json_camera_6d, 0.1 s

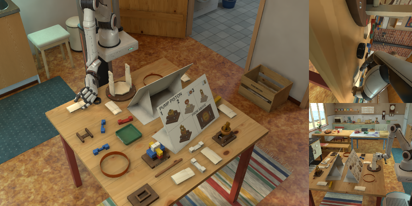R -488 2 2135, -66 75 -5, 64 52 -57, 42, tips 21 22 177, 21 110 178, 9 62 105, -14 57 94, -30 56 85. Base. Camera 1464, 0 -74 -68
{"arm": {"position": [-0.488, 0.002, 2.135], "rotation": [0.402, 0.404, 0.821, 0.637, 0.521, -0.568], "gripper": 0.042, "thumb": [0.021, 0.022, 0.177], "index": [0.021, 0.110, 0.178], "middle": [0.009, 0.062, 0.105], "ring": [-0.014, 0.057, 0.094], "little": [-0.030, 0.056, 0.085]}, "base": [0.000, 0.000, 0.000]}

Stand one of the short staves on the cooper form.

{"arm": {"position": [-0.488, 0.006, 2.139], "rotation": [0.402, 0.405, 0.821, 0.637, 0.521, -0.568], "gripper": 0.042, "thumb": [0.022, 0.022, 0.177], "index": [0.021, 0.110, 0.178], "middle": [0.008, 0.062, 0.105], "ring": [-0.014, 0.057, 0.094], "little": [-0.031, 0.056, 0.084]}, "base": [0.000, 0.000, 0.000]}
